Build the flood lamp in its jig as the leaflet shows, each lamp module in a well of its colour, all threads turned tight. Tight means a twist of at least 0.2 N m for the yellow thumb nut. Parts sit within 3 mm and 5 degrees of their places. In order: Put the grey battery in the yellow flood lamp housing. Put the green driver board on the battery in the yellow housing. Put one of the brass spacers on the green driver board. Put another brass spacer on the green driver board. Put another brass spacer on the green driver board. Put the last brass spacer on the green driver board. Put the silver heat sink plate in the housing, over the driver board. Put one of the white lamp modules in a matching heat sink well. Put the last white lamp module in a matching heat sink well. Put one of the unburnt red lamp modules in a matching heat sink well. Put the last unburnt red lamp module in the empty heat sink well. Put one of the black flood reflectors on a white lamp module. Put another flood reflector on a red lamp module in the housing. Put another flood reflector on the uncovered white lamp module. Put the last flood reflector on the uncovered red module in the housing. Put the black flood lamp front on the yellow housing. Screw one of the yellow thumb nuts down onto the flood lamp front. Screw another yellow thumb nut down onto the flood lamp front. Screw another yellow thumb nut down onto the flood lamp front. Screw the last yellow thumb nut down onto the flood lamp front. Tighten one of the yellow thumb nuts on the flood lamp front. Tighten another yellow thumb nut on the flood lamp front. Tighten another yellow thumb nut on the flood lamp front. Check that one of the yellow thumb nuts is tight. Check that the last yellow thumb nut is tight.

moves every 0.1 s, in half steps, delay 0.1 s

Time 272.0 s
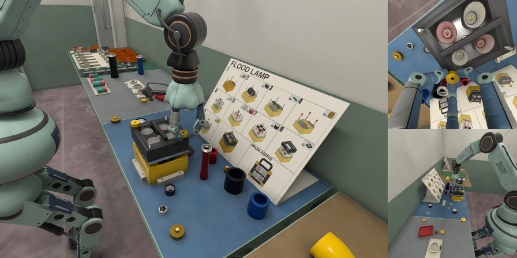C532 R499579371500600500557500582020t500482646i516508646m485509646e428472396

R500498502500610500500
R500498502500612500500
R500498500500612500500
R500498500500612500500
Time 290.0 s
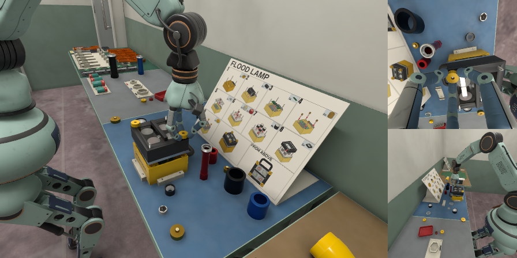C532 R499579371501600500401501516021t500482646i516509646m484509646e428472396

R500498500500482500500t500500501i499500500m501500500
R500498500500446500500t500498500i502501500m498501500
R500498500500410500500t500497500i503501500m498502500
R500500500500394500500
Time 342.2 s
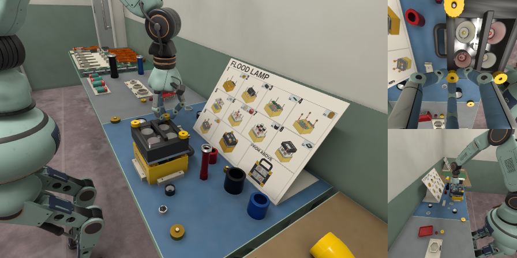C532 R485579395500600500400500498020t500482646i515509646m484508646e417462407

Rt500509496i488494494m510493494
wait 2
R500496500t500505498i494497497m505497497
Rt500500501i500500501m500500501
R500494502t500498500i502501500m498501500
Rt500496500i504502500m497502500
R500496500t500496499i503502499m496502499
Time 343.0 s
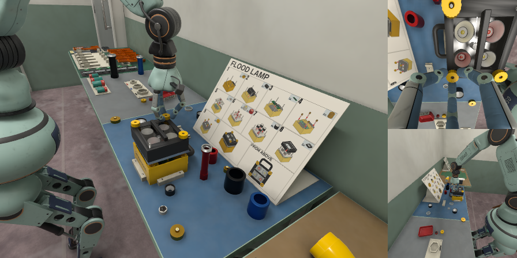C532 R485578395500600500400500499023t500481647i517509647m483509646e417462407

R500494500m498501500
R498480502t500498500i502501500m498501500
R493468511500496502500t500498500i502501500
R484474533500480500500m499501500
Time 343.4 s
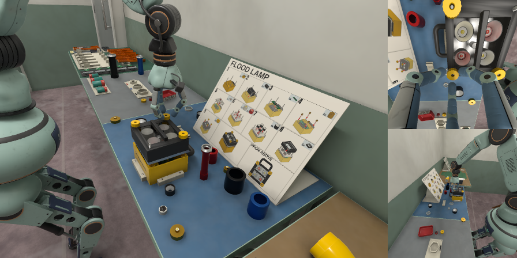C532 R485576396500600500400500499030t500477646i520511646m480511646e415461407

R476486558500462500500i501501500m499501501
R464494585500452500500
R456500606500450500500
R452500612500448500500
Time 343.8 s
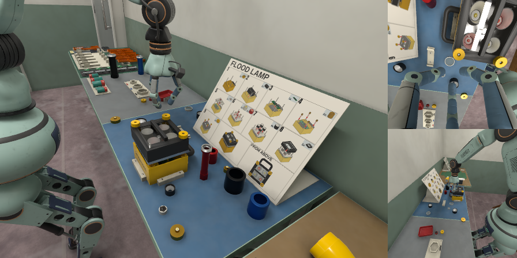C532 R480572408500600500403500474033t500475646i521512646m479512646e409458412

R450500616502446502500
R450500616502444502500
R450502616502442500500
R450506618502442500500
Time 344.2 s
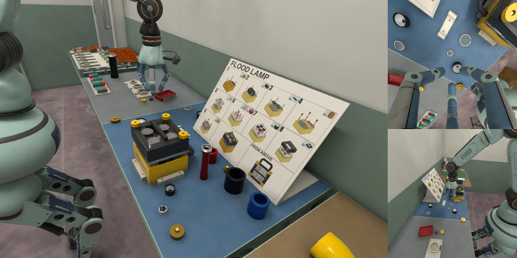C532 R469572433500600499421500438033t500475646i521512646m479512647e403455419

R450514616500442502500
R454532612500442502500
R458550605502444502500
R459566599502448502500
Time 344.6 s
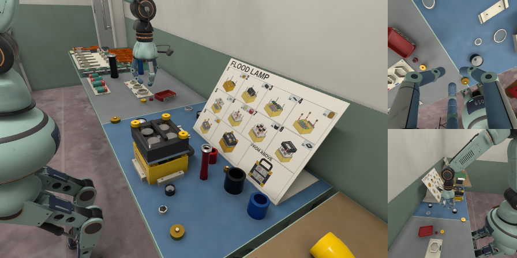C532 R459576458500600499456499410033t500475646i521512646m479512647e401456427

R463576591502450500500
R466580581504452500500
R469576570504456500500
R480564552502468500500
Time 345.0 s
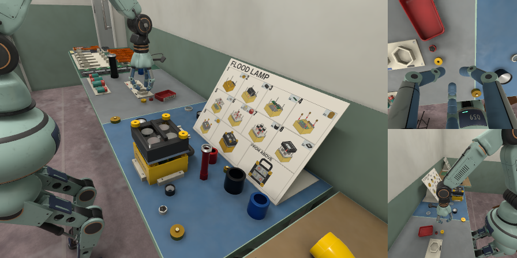C532 R450591479500600499494499400033t500475646i521512646m479512647e407464440

R490548529502484500500
R495526510
hold
R500500500500500500500
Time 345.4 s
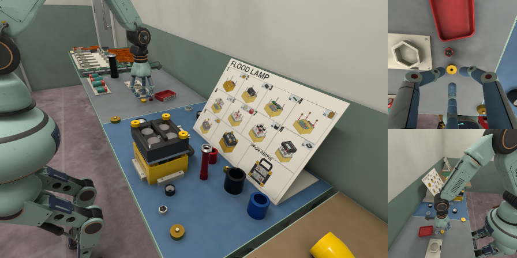C532 R447602486500600500509500400033t500475646i521512646m479512647e410470448

hold
hold
hold
hold
R500518502
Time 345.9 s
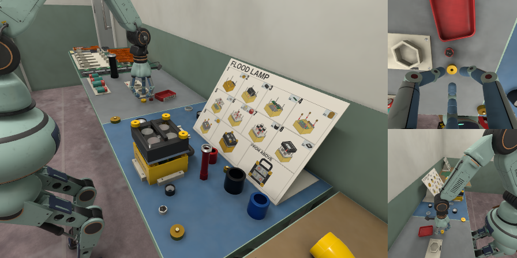C532 R447602486500600500509500400033t500475646i521512646m479512647e410470448

R500536502500498500500
R500538502
R500530500
R500516500
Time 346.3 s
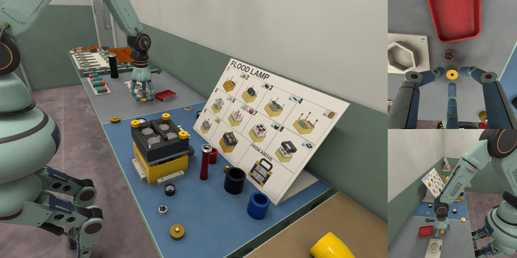C532 R447607487500600500510500401033t500475646i521512646m479512647e413474450

hold
hold
Rt500504500i496498500m505498500
hold
Rt500504500m505497500
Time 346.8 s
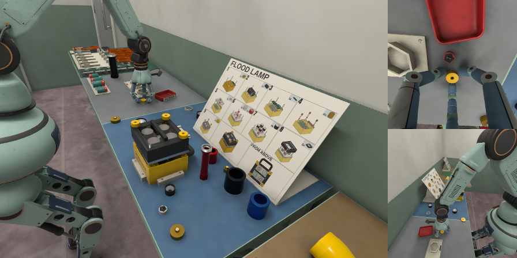C532 R447609487500600500510500401032t500476646i521512646m479512647e413475451

Rt500504500i496498500m505497500
Rt500504500i496498500
Rt500504500i496498500
Rt500502499i496498498m505497497
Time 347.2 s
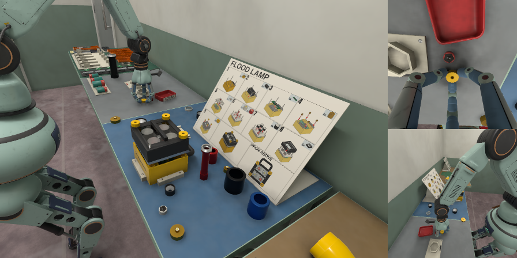C532 R447609487500600500510500401022t500481647i517510647m484509647e413475451

Rt500507496i490494494m511493493
Rt500512494i485491491m517490490
hold
R500498500i485492492
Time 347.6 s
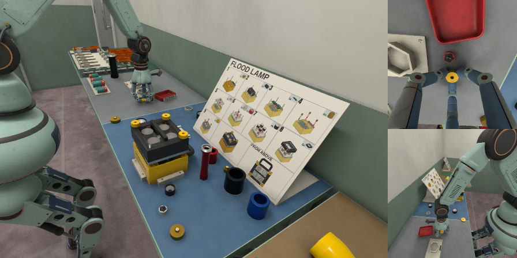C532 R447609487500600500510500401020t500481646i516508646m486508646e413475451

R500478496500498500500
R503458488500490500500
R509448465500462500500m515491492
R514448445500436500500
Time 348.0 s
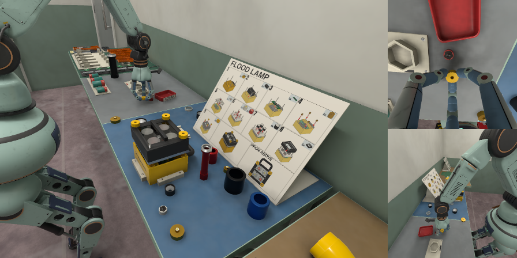C532 R447605486500600500513500401019t500482646i516508646m486508646e412472449

R517452435500424500500
R519452432500418500500
R517454433500416500500
R517452433500412500500
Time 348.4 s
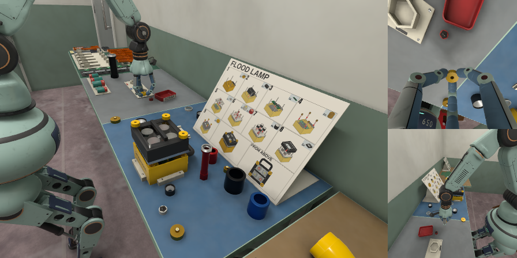C532 R451594472500600501563500422019t500482646i516508646m486508646e408463438

R519452432498408500500
R519454432498408500500
R519456430500404500500
R519458428500400500500
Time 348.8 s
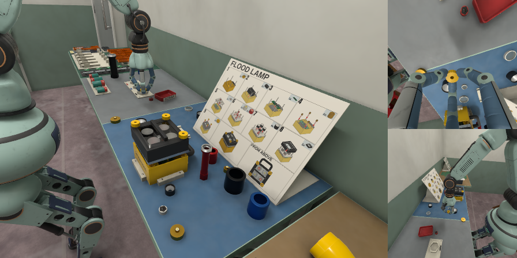C532 R455583457500600501598500478019t500482646i516508646m486508646e402457428

R519460428498400500500
R519462428498400498500
R521466426500400498500
R520472422500400500500
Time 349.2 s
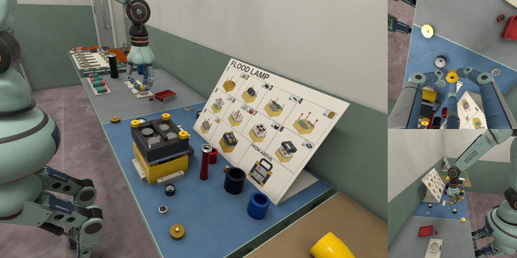C532 R459574441500600501586499551019t500482646i516508646m486508646e397453421

R522476420498402500500
R522482422498406498500t500512494m514490492
R522488420500408498500
R522494418498410500500
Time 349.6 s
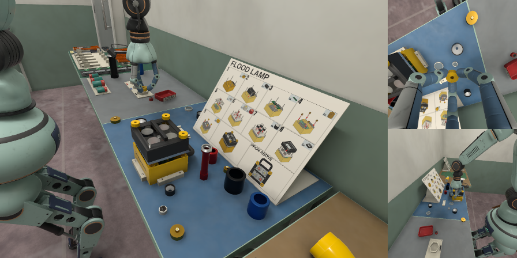C532 R463569424500600501530499595019t500482646i516508646m486508646e396452416

R522500416498412498500
R522502418500416498500
R522502420498420498500
R522502418498426498500
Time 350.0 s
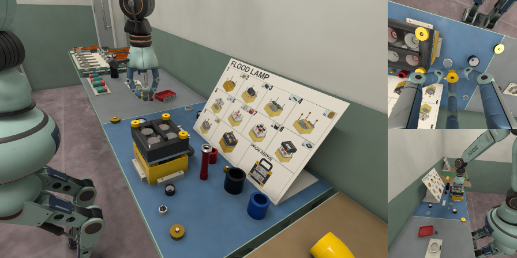C532 R468568406500600501466499594019t500482646i515509646m486508646e399452411

R522502414498452500500
R523504410498480500500
R525504408
R525504406
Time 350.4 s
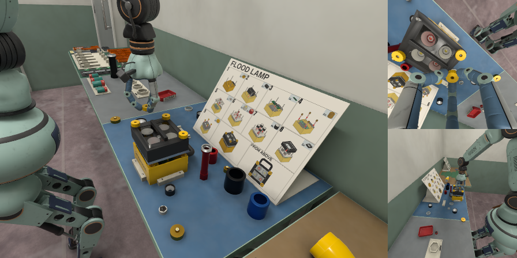C532 R472569387500600501434499575019t500482646i515509646m486508646e405455406

R525504408
R524504412
R519504424
R514504445
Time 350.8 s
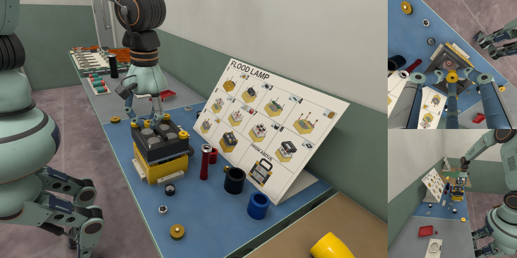C532 R477570366500600501434499575019t500482646i515509646m486508646e412459397

R508502469
hold
hold
hold
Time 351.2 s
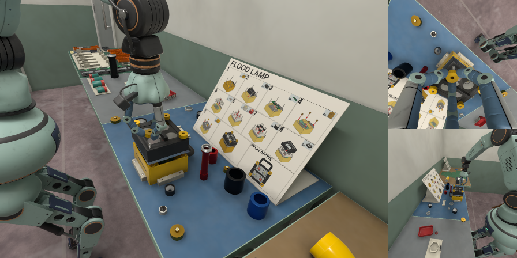C532 R479570358500600500434500575019t500482646i515509646m486508646e414461393

R500500500
hold
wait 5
R498512502502500498500
R494522502504500498500
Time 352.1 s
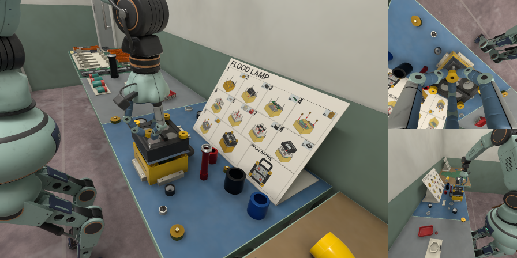C532 R479570359500600500434500575019t500482646i515509646m486508646e414461393

R494524500
R498520500
R500518500
R500514500
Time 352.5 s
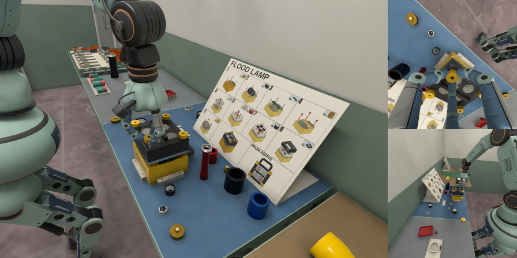C532 R478575359501600502434499575019t500482646i515509646m486508646e415462392

R500512500
R500510500
R500508500
Ri486491492m515491491
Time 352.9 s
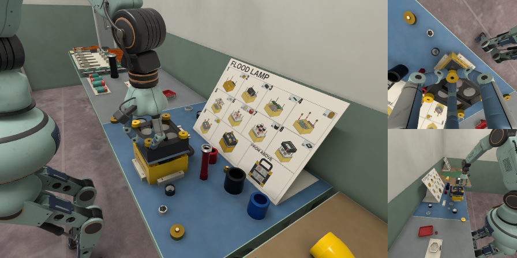C532 R478578359501600502434499575019t500482646i515509646m485508646e417463392

hold
hold
hold
R500500498500546500500
R500500500500592500500
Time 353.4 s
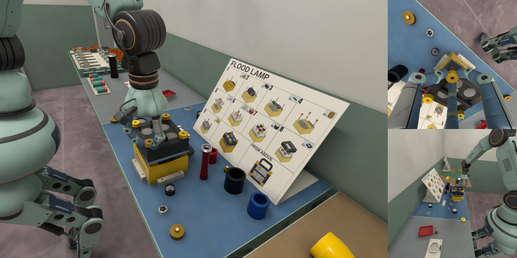C532 R478578359501600502437499578019t500482646i515509646m486509646e417463392

R502500500500608502500
R502500498500608502500
R500500498500610500500
R500500500500610500500
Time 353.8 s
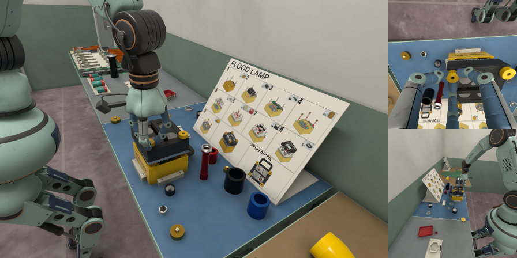C532 R479578359501600501512499599019t500483645i516508646m486509646e417463392

R500500500500612502500
R502500498500610502500
R502500498500610500500
R500500500500610500500i484493492m513489492
